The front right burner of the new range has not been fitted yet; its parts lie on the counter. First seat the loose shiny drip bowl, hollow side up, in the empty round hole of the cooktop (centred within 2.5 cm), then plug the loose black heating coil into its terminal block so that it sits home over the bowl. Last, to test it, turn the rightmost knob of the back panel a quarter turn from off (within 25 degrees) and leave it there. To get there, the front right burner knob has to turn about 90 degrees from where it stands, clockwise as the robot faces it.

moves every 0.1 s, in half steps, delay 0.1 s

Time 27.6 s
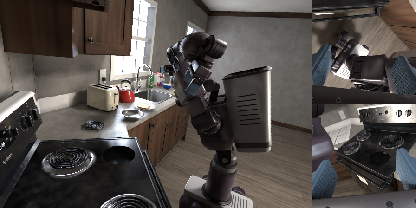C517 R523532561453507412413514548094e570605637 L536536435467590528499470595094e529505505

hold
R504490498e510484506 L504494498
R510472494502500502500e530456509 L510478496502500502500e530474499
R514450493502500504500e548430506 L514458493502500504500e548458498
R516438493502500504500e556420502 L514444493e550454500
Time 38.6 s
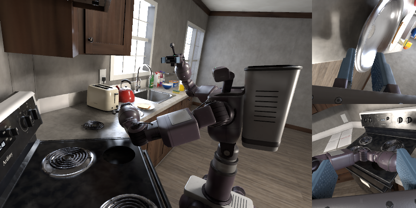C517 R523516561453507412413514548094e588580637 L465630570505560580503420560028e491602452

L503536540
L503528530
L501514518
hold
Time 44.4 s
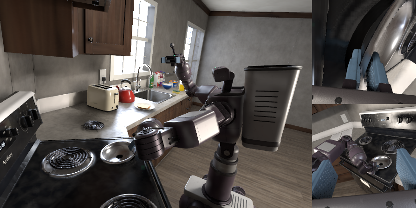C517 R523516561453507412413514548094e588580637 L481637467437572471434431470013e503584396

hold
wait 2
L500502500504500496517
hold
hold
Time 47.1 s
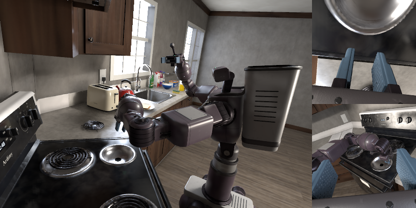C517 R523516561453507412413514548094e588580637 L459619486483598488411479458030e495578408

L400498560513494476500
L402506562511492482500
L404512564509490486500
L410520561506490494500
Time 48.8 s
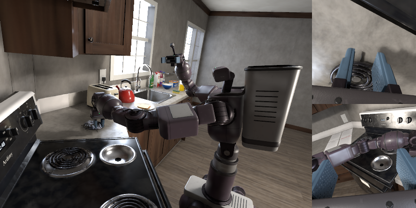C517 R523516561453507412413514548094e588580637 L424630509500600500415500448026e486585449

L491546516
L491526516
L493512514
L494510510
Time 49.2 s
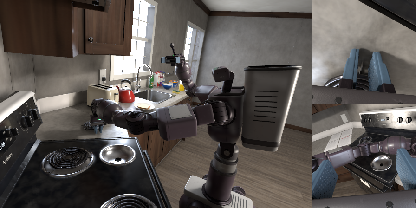C517 R523516561453507412413514548094e588580637 L422639512500600500415500448019e486589454

L494512508
L496514506
L498512502
hold
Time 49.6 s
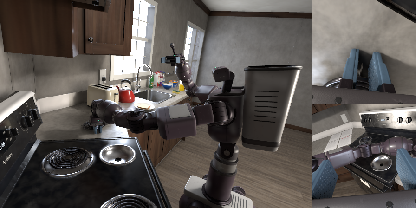C517 R523516561453507412413514548094e588580637 L421641513500600500415500448019e487589458

hold
L500510502500498500481
hold
hold
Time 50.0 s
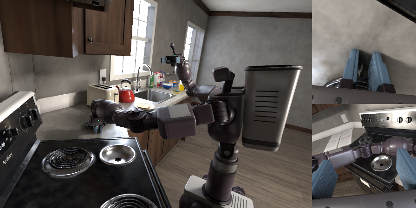C517 R523516561453507412413514548094e588580637 L421641513501600500415500447019e487589458

L498508500500500502500
hold
hold
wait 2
L496484498
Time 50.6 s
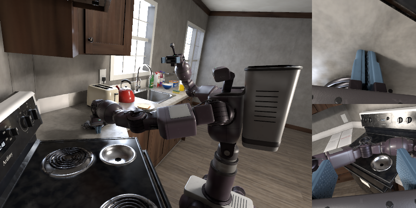C517 R523516561453507412413514548094e588580637 L422641514501600500415500447003e487589458

L496458498e494474490
L496428500
L502412500
L502420500
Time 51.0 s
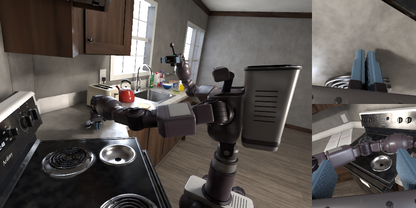C517 R523516561453507412413514548094e589579637 L421629513500600499415500447004e485583456

L498430500
L500440500
L502438500
L502444500
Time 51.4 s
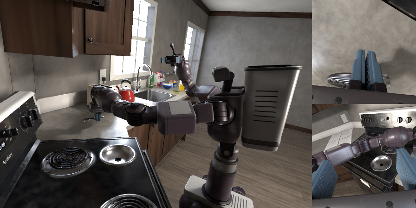C517 R523516561453507412413514548094e588580637 L421618513500600499415500447003e485579455

L502446498502502500500
L508448490502504500500
L515446477500510500500
L528444455500518500500
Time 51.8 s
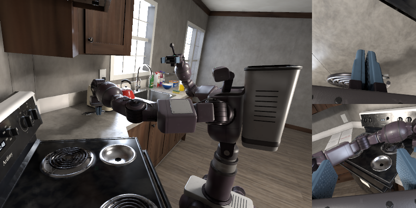C517 R523516561453507412413514548094e589580637 L422607512500600500414500449003e484574454

L542450438500524500500e503484408
L555462422502530500500e510490388
L563472418502534500500e518490383
L567480415500536500500e526478381
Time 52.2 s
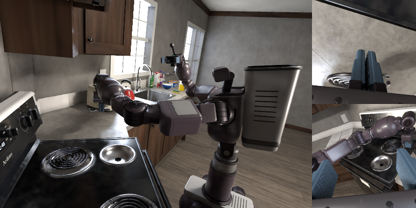C517 R523516561453507412413514548094e589580637 L432597497500600500405499468003e485571432

L569490415500536498500e532474385
L571500415500534498500e538478389
L573504417502534498500e544484394
L575506419502534500500e550480398
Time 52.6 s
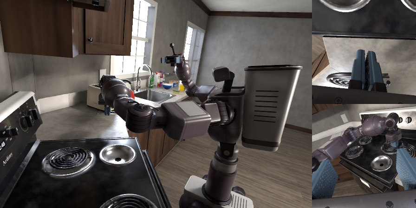C517 R523516561453507412413514548094e589580637 L445596483500600499401500489003e490567415

L575508421502534500500e556474402
L575514425500534500500e561468408
L570514433500532498500
L558512448500524498500
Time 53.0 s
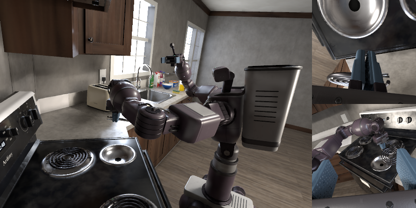C517 R523516561453507412413514548094e588580637 L461598466500600499401500515003e504560392

L543508464502516500500
L523506481502508500500
hold
hold
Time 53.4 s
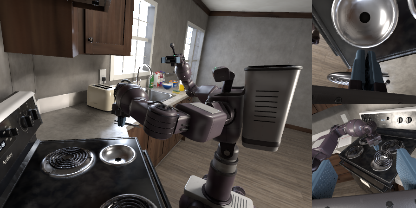C517 R523516561453507412413514548094e588580637 L467599461500600500403500523003e509556386

hold
hold
L496516488
L493532476
L491544464
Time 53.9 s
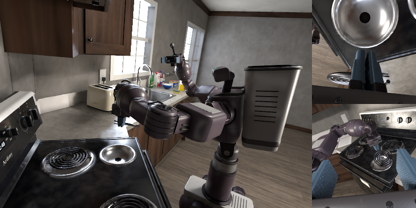C517 R523516561453507412413514548094e588580637 L467602460500600500403500523003e511556385

L491544464
L491546464
L493548464
L491550462
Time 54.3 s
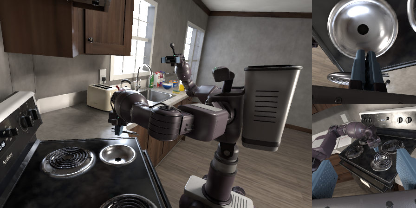C517 R523516561453507412413514548094e588580637 L465611453500600500403500523003e514556382

L491550464
L491548466
L493548466
L493550468
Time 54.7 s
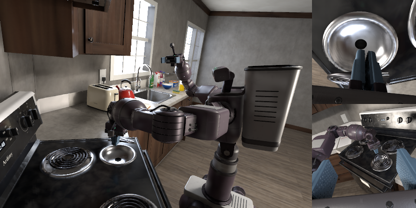C517 R523516561453507412413514548094e588580637 L463620447500600500403500523003e516556380

L493550470
L493550474
L495552476
L495546480
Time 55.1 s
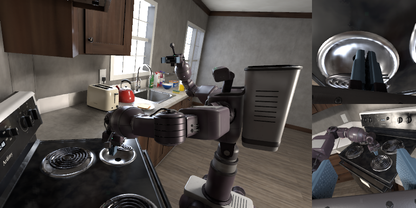C517 R523516561453507412413514548094e588580637 L462631440500600501403500523003e517559379

L495536484
L498520490
L500508496
hold
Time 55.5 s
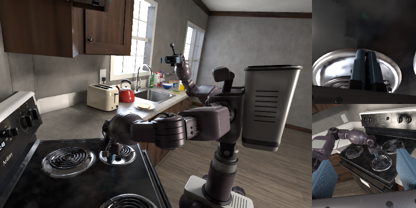C517 R523516561453507412413514548094e588580637 L461637438500600501403500523003e517561378

L500500500498500500500
hold
L500500502498502500500
L500500504
L500502506498502500500
L500504502
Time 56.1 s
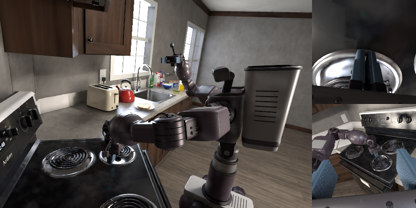C517 R523516561453507412413514548094e588580637 L461637438500600500403500523003e517562379

L500506500
L500506498
L502506496
L500506496
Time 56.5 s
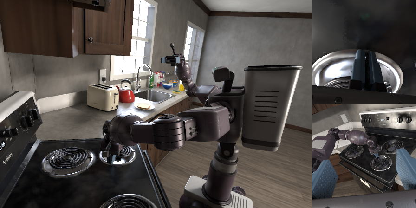C517 R523516561453507412413514548094e588580637 L461638438500600500403500524003e517562379

L500506496
L500506498
L500508498500500500500
L500508496
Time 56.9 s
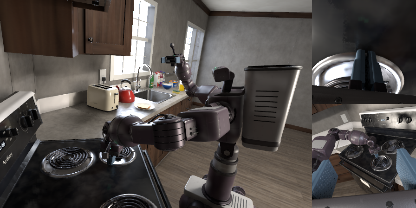C517 R523516561453507412413514548094e588580637 L461639438500600500403500524003e517562379

hold
L500508496
hold
hold
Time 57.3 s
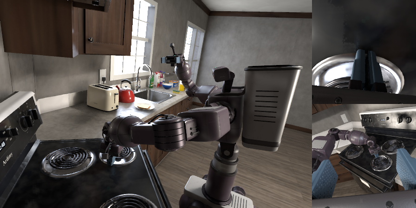C517 R523516561453507412413514548094e588580637 L461639437500600501403500524003e517562379

L500504494
L500502490
L498498488
L497496486
L497496486
hold
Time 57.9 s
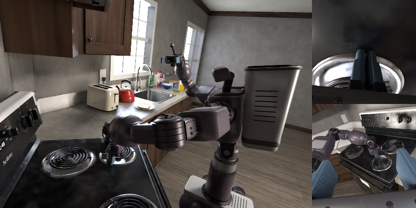C517 R523516561453507412413514548094e588580637 L461639437500600501403500524003e517562378

hold
L497500486498500500511
hold
hold
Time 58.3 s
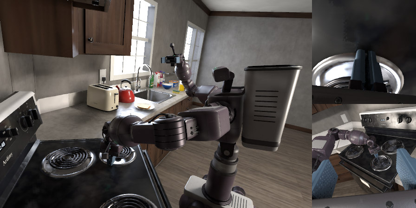C517 R523516561453507412413514548094e588580637 L461639437500600501403500524005e517562378

hold
hold
hold
hold
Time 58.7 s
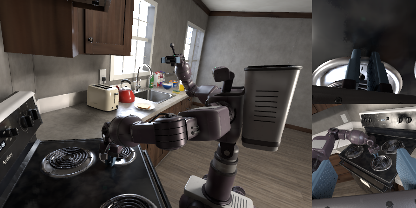C517 R523516561453507412413514548094e588580637 L461639436500600500403500524014e517561378

hold
hold
L498488496
L498474492498500500500
L500458498496500502500
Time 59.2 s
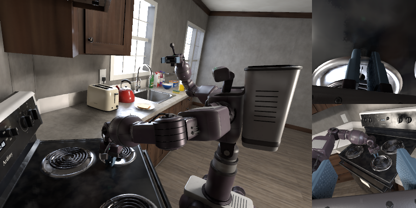C517 R523516561453507412413514548094e588580637 L461638435500600500403500524014e518561378

L505454514490500502500
L509454536478500505500
L514462554466500507500
L516474565460498509500e448544546
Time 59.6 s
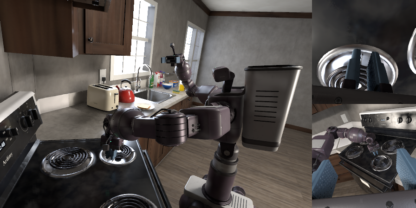C517 R523516561453507412413514548094e589580637 L462630438498600493403500524014e517558379

L517490569458498510500e436554564
L516510567460498509500
L514528558464498509500
L509536536476498505500
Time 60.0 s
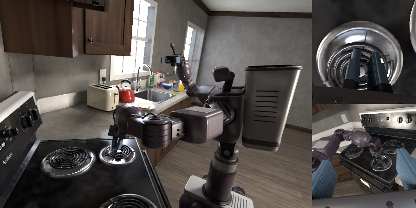C517 R523516561453507412413514548094e589580637 L465627451492594466403500523014e506568390

L505536518488500502500
L502530502
L502528500
L500526498
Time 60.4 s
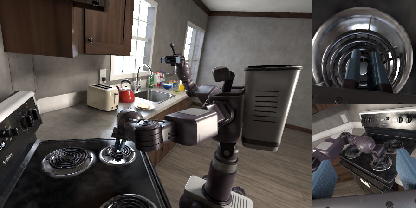C517 R523516561453507412413514548094e589580637 L466634456489589455403500523014e501576397

L500534498
hold
hold
L500508498500500498518
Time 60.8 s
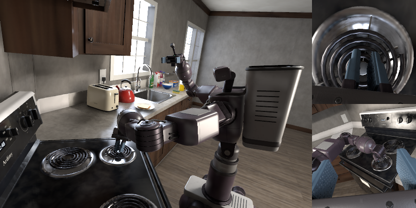C517 R524516561453507412413514548094e589580637 L466634456489589455403499523014e501577397

L494482498500502500500
L474446501498506508500
L448414504499514518500
L424410509495522524500
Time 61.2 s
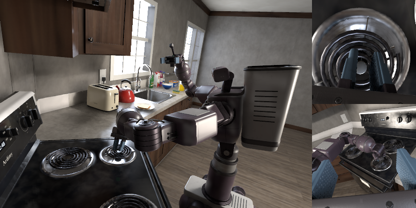C517 R523516561453507412413514548094e588580637 L463628456485588455403497526032e500573397

L404426508491528526500
L392436508487532528500
L390438506485536531500
L388438504483538531500
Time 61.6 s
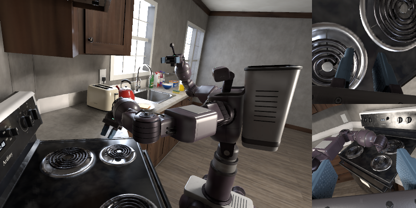C517 R523516561453507412413514548094e589580637 L446614457465582455410484542032e499569400

L386444500479540531500
L382448498475540531500
L382448496471540531500
L384448494467540529500
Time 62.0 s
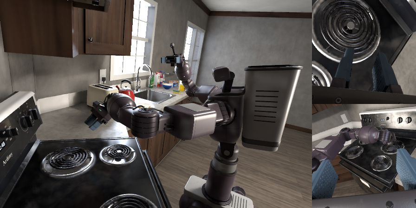C517 R523516561453507412413514548094e589580637 L424603458438566458429475566032e496566403

L384450492463538529500
L383456488461536529500
L385460486459534528500
L391466482461528525500
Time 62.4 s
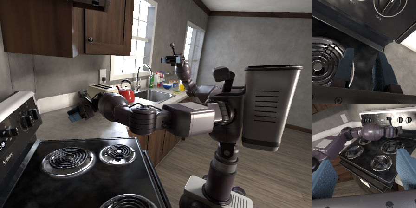C517 R523516561453507412413514548094e589580637 L400593456417542464453482587032e494565407

L401474482465524521500
L421488483475516515500
L445496486484508509500
L474502491
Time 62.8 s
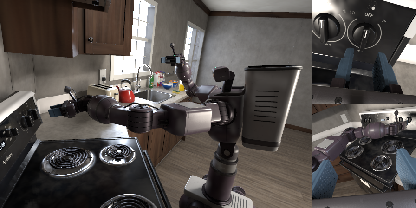C517 R523516561453507412413514548094e589580637 L381588453407522471470498595032e491567413

hold
hold
L500502500
hold
L490504498500502500500
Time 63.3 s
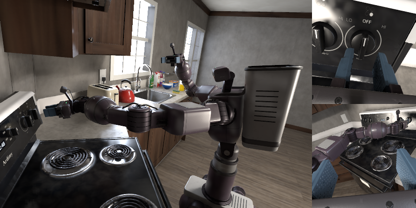C517 R523516561453507412413514548094e589580637 L377588452406520471471500596032e490568415

L476508493
L464514487
L460516487
L462514487
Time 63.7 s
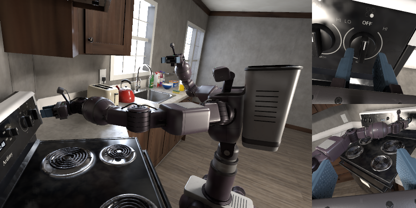C517 R523516561453507412413514548094e589580637 L373589450406520472471500596032e489569418

L464510489
L474508491502500500500
hold
hold
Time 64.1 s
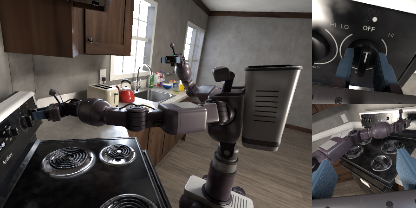C517 R523516561453507412413514548094e589580637 L366591448406520472471500596032e487571425

hold
hold
L498502500500500500468
hold
